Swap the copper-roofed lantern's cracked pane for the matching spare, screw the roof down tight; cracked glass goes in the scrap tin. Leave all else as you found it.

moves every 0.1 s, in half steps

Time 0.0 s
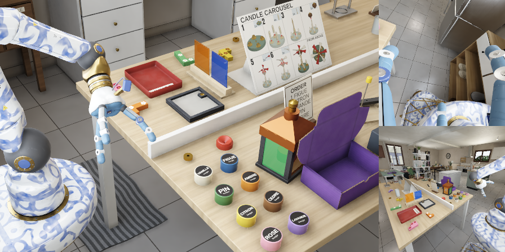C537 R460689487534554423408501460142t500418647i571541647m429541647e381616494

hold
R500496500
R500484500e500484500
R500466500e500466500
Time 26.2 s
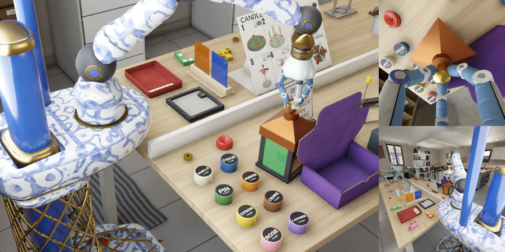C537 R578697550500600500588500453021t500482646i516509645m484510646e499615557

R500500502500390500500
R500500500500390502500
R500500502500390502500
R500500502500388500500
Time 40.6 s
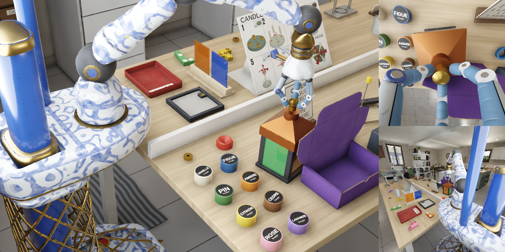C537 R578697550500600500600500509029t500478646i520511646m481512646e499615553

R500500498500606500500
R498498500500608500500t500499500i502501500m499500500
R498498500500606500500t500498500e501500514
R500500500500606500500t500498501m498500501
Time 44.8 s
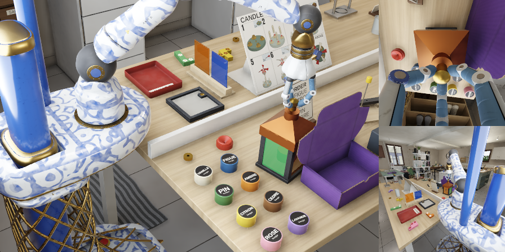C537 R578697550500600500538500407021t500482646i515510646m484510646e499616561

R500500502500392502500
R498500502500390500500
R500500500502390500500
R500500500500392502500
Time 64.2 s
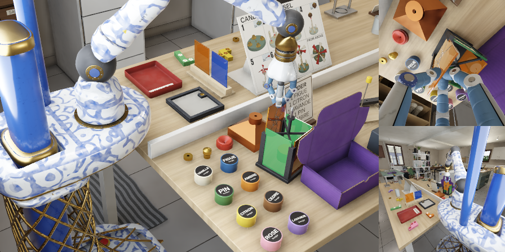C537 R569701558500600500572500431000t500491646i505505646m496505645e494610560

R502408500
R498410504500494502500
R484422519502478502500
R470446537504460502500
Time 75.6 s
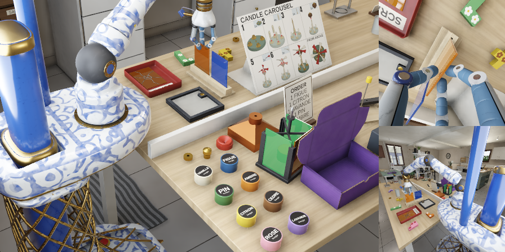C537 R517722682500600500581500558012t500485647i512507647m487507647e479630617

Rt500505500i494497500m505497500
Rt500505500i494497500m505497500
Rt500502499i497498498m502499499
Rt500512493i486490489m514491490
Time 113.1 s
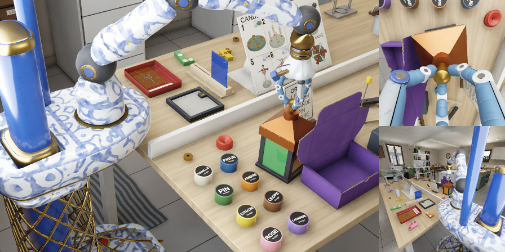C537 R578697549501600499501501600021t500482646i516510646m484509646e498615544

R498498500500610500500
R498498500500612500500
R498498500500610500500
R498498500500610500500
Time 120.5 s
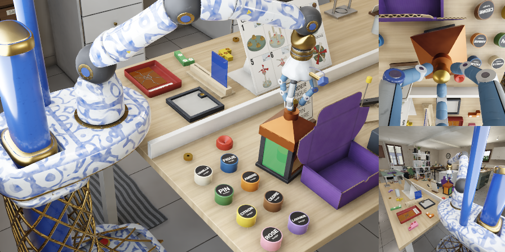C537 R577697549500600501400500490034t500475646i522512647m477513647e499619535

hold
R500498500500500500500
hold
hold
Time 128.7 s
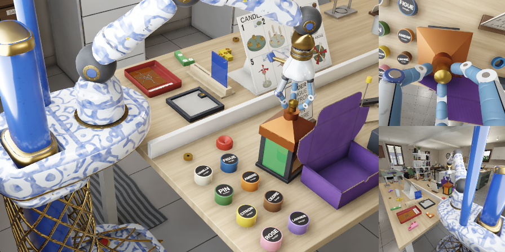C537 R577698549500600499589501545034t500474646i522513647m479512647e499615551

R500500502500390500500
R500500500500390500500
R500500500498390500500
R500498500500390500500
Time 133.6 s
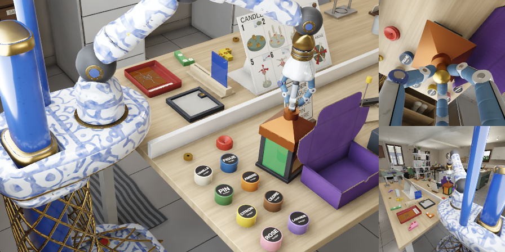C537 R578698550499600500558501419021t500481645i517509646m485510646e500616558

R498502498500614500500
R498502498500614500500t500523487i468484477
R498502498500612500500
R498504496500612500500
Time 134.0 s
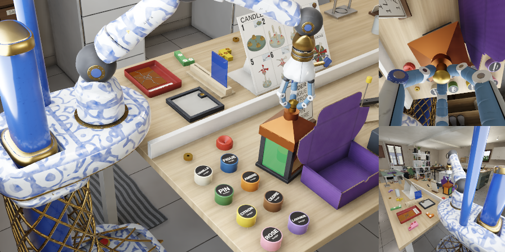C537 R578698550499600501479501402021t500481645i516509646m485509646e500617562

R498504496500612500500
R498504498498610500500
R498504498498600500500
R498504496500588500500
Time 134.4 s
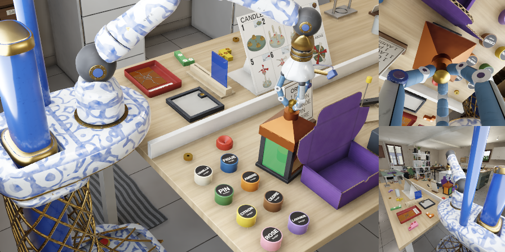C537 R577698550500600501417501444021t500481645i517507646m486510646e501618567

R500504496500574500500i467486477m527480478
R500504496498564500500
R501504494498556500500
R501504494500550500500i466488477m525478478
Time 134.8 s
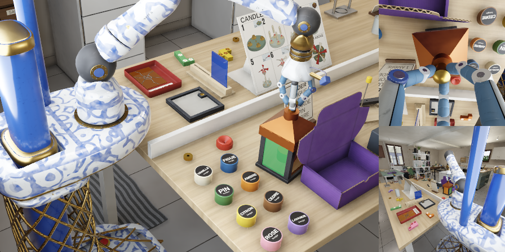C537 R577698550501600501401501485021t500481645i518506646m488512645e501619570

R499504494500542500500
R499502494500534500500i465490477m524476479
R499504494500522500500
hold
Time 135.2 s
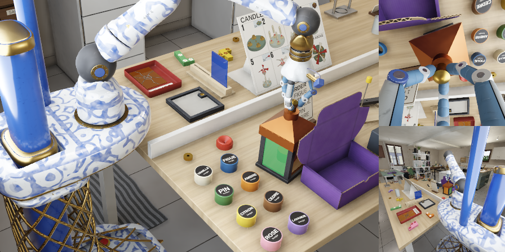C537 R577698550502600501400501506021t500481645i518506646m487511645e501619572

Rm524475478
hold
Rt500518491i474489485m521483485
Rt500507497i490497496m507493496
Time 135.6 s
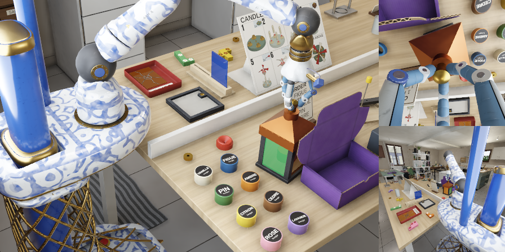C537 R577698550501600501400501506021t500480646i518506646m487511645e501619572

Rt500499500i500501500m500501500
R501506494t500499500i501501500m499501500
Rt500499500i502501500m499500500
Rt500498499i503501500m500500499
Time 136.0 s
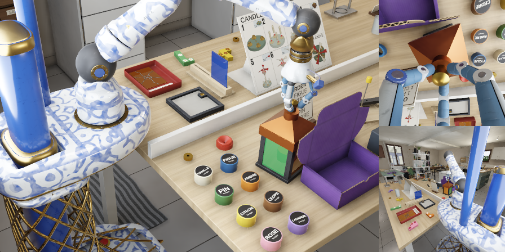C537 R577699549501600501400501506027t500478646i519507646m483514646e501619572

Rt500494500i506504500m495502499
Rt500488501i510508501m488504500
R500496500t500484501i513511501m480507500
R500472500t500484501i513510501m483507501
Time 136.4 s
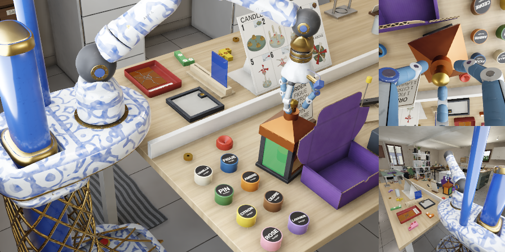C537 R577698549501600501400501506055t500464647i530516647m469519646e501619572

R498446500500498500500t500491500i509507500m490504500
R484432500499488494500t500496500
R470434503497480486500
R459448504496474482500e422430495
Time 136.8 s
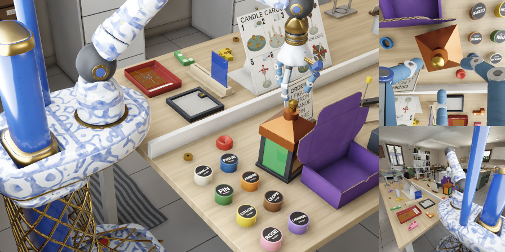C537 R573685550508600500400508496069t500457647i537521647m463521646e493612572

R458464502496472480500e419434490
R458474502494470479500
R457478504492470479500
R457478504492470479500
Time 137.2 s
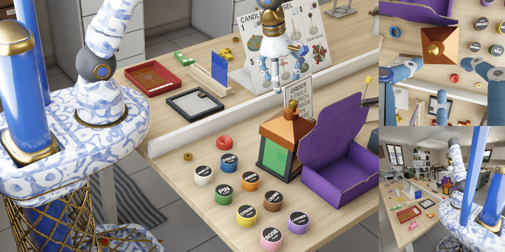C537 R565679550525597499406523474069t500457647i537521647m463521646e476599569

R458478502490472479500
R458478502488472481500
R455476504488472481500
R457478504488474481500
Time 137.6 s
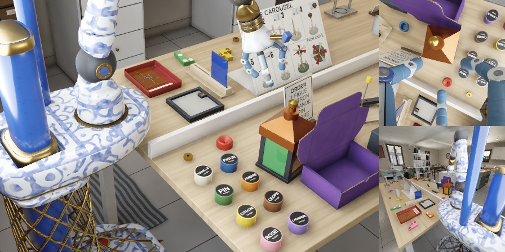C537 R556674550540592498419534453069t500457647i537521647m463521646e457591563

R459480504488474481500
R468482503489478485500
R476486502491486489500
R488494503495492493500
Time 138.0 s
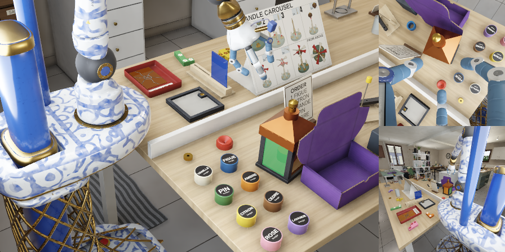C537 R550671551550587497430538440069t500457647i537521647m463521646e443589554

hold
hold
hold
hold
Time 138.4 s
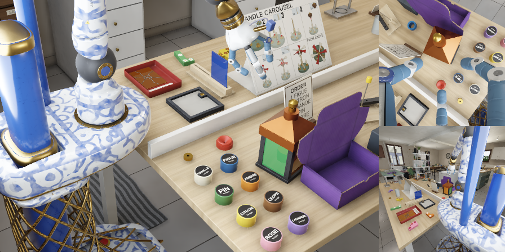C537 R550671551550587497430538439069t500457647i537521647m463521646e442589553

hold
hold
hold
hold
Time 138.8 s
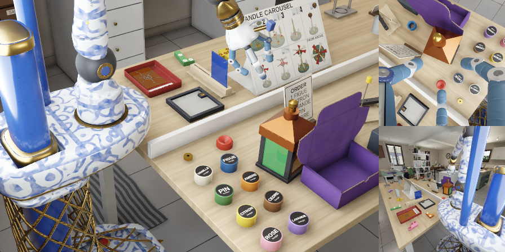C537 R550671551550587497430538439069t500457647i537521647m463521646e442589553

hold
hold
hold
hold
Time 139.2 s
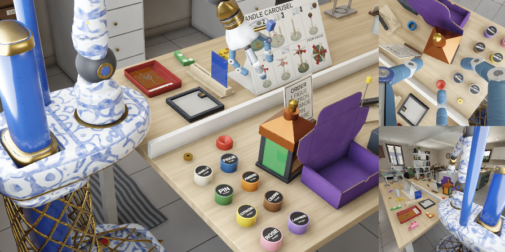C537 R550671551550587497430538439069t500457647i537521647m463521646e442589553

done
